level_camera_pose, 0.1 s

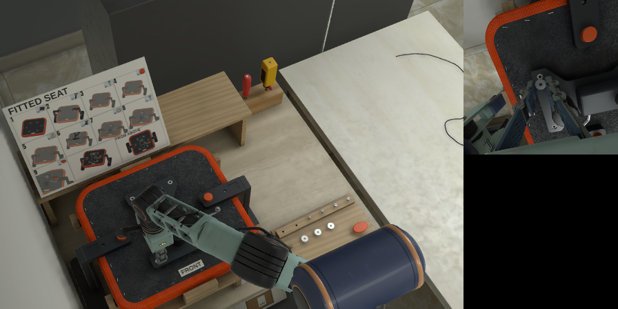R -147 1574 686, 0 100 0, -47 0 88, 21. Base. Camera 1865, 3 84 54, 100 -3 0
R463893421500600500453500588021 B500500500

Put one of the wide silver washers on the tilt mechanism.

R463894422500600500453500588012
